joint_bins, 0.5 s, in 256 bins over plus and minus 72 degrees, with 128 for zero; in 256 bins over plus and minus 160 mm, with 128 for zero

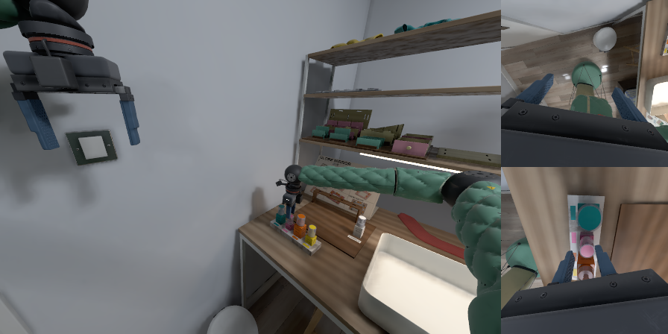R joints 99 62 -105 105 92 -81 4, 756 -404 118, 0 0 -100, 61 -79 0, 39. L joints 130 48 -85 120 -49 104 -101, 498 152 563, 0 0 -100, 0 -100 0, 110. Torso joints 602. Base. Camera 152 -28 621, 90 -26 -35, -27 -96 0

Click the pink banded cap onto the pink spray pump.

129 124 127 150 126 129 154 91 128 128 128 128 128 128 128 255 129 128 128 128
